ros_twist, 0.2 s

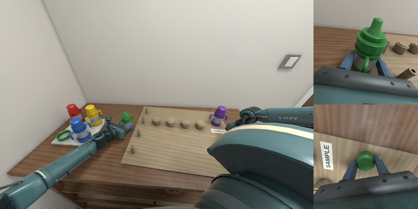R 156 -573 849, 0 -1 -100, -96 30 -1, 48. L 611 -173 863, 50 -81 -30, -86 -52 -1, 57. Base. Head -35 34. Camera 102 -51 1338, 68 -47 -56, -57 -82 0

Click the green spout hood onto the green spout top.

right_twist: {linear: {x: 0.012, y: 0.013, z: 0.039}, angular: {x: 0.00, y: 0.00, z: 0.00}}
right_gripper: {position: 0.044}
left_twist: {linear: {x: 0.000, y: 0.000, z: 0.000}, angular: {x: 0.00, y: 0.00, z: 0.00}}
left_gripper: {position: 0.048}
cmd_vel: {linear: {x: 0.000, y: 0.000}, angular: {z: 0.00}}
head: {pan: 0.00, tilt: 0.00}
